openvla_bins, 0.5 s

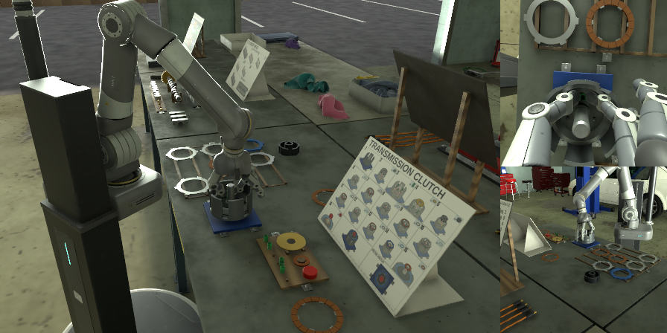R -66 76 1351, -10 69 72, 96 -13 26, 8, tips 0 -18 175, 30 95 176, 0 14 178, -30 98 175. Base. Camera 1601, 0 -89 -45

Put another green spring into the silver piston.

128 128 128 128 128 128 29 128 123 129 128 128 128 128 135 129 128 129 128 128 128 128
